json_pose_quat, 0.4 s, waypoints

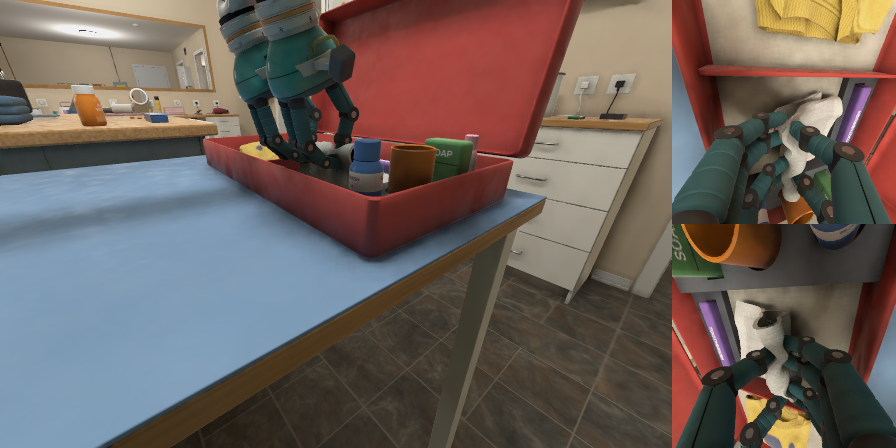R 563 6 64, 30 -26 -92, -55 74 -39, 3, tips 0 -16 145, 12 5 146, -12 4 147. L 615 54 62, 16 -35 -92, 59 -72 37, 0, tips 0 13 145, 12 -5 145, -12 -3 146. Base. Head 0 24. Camera 186 0 130, 91 0 -41, 0 -100 0
{"right": {"position": [0.563, 0.006, 0.064], "rotation": [0.102, -0.318, 0.926, -0.173], "gripper": 0.003, "thumb": [0.000, -0.016, 0.145], "index": [0.012, 0.005, 0.146], "middle": [-0.012, 0.004, 0.147]}, "left": {"position": [0.615, 0.054, 0.062], "rotation": [0.194, 0.926, 0.323, 0.021], "gripper": 0.000, "thumb": [0.000, 0.013, 0.145], "index": [0.012, -0.005, 0.145], "middle": [-0.012, -0.003, 0.146]}, "base": [0.000, 0.000, 0.000], "head": [0.000, 0.419]}

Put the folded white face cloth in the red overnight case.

{"right": {"position": [0.556, 0.015, 0.050], "rotation": [0.094, -0.322, 0.931, -0.144], "gripper": 0.000, "thumb": [0.000, 0.006, 0.135], "index": [0.012, -0.009, 0.139], "middle": [-0.012, -0.014, 0.137]}, "left": {"position": [0.608, 0.063, 0.047], "rotation": [0.163, 0.932, 0.322, 0.009], "thumb": [0.000, -0.005, 0.135], "index": [0.012, 0.008, 0.139], "middle": [-0.012, 0.011, 0.138]}, "head": [-0.001, 0.418]}
